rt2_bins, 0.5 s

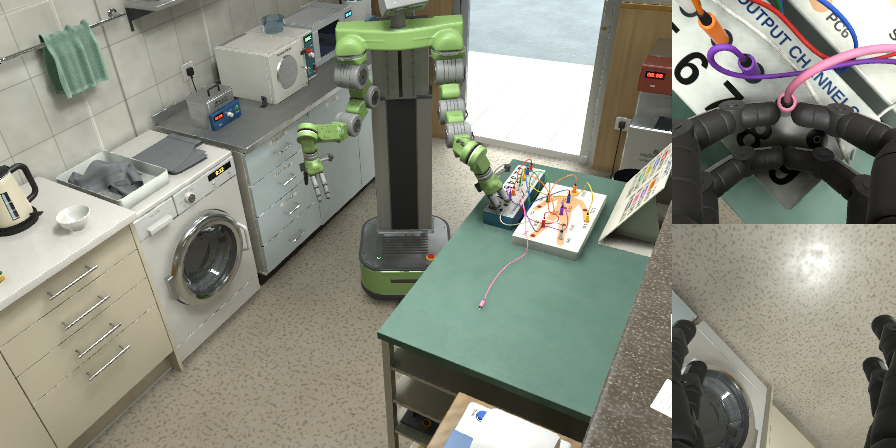R 396 -342 817, -2 3 -100, 87 48 0, 126, tips 18 -74 147, 18 74 147, -18 74 147, -18 -74 147. L 608 365 870, -14 44 -89, 95 30 0, 6, tips 18 12 130, 18 -10 130, -18 -7 130, -18 6 130. Base. Camera 2464 66 2111, -81 -13 -57, -10 99 -9

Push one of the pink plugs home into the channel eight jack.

0 128 128 128 128 128 128 0 128 128 128 128 128 128 128 128 128 128 128 128 128 126 122 105 119 128 255 128 121 124 128 138 121 128 138 121 128 118 122 128 128 128
